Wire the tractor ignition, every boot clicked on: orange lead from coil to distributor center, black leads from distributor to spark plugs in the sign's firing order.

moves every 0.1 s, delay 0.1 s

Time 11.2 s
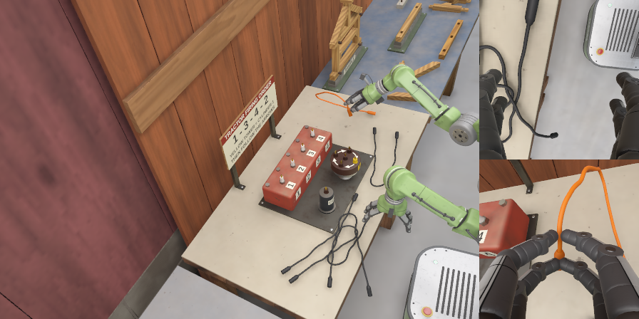C546 R564820610425563521543523587002t518492648i518510648m482506644r482495644e656804542 L574839476495599511594508466126t518574647i518426647m482426647r482574647e639798429

R499490479505493517500t500511495i500486494m500498499r500501499
R499491477505493517500r500501500
R500492475505492516500i500485494m500497499r500503499
R501491473506492516500t500513494i500483493m500495498r500505498
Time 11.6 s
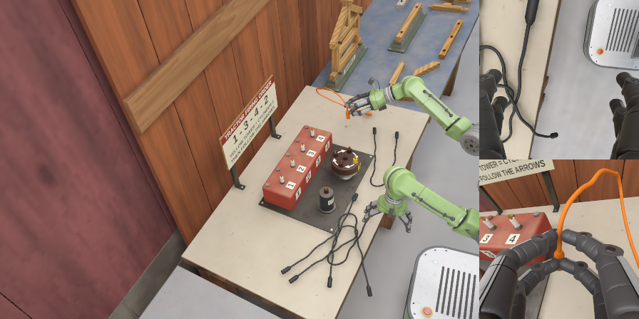C546 R562816600410541516528524593002t518492648i518510648m482507644r482493644e664810533 L574839476495599511594508466126t518574647i518426647m482426647r482574647e638798429

R501491470506492516500i500482492m500494497r500507497
R502492465506491516500t500512495i500485494m500496499r500504499
R503492461507490515500t500511495i500486494m500498499r500502499
R504492457508490513500
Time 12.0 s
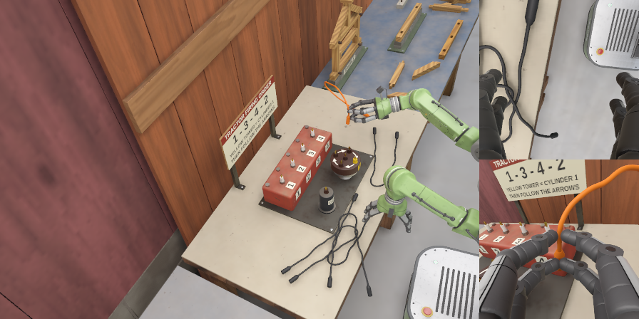C546 R562811586402518507511519598002t518492648i518510648m482507644r482494644e671813524 L574839476495599511594508466126t518574647i518426647m482426647r482574647e638798429

R505493453509489512500
R504494450509488509500
R503495450509487505500
R501497453509486501500t500512495i500485494m500496499r500504499
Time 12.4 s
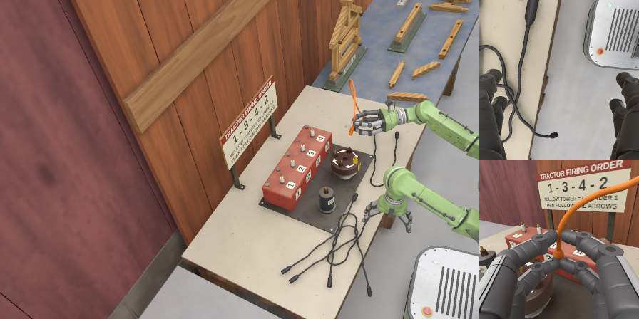C546 R563808565400503493493506600002t518492648i518510648m482507644r482493644e679815516 L574839476495599511594508466126t518574647i518426647m482426647r482574647e638798429

R496498458508487498500i500483493m500495498r500505498
R484500469505491498500t500513494i500482492m500493497r500506497
R473502480502495499500t500514493i500481491m500492496r500508496
R472502488t500515493i500480491m500491496r500509496
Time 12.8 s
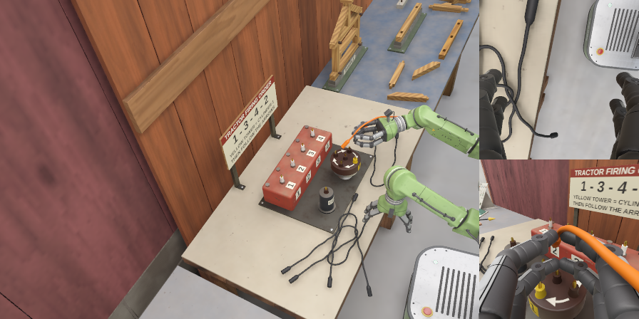C546 R558808549403506478478497598001t519492648i518509648m482506644r482494644e681814517 L574839476495599511594508466126t518574647i518426647m482426647r482574647e639798429

R478502493t500516493i500479490m500490496r500510496
R488501497t500517492i500478489m500489495r500511495
Rt500518491i500476488m500488494r500512494
Rt500519490i500475487m500487493r500513493
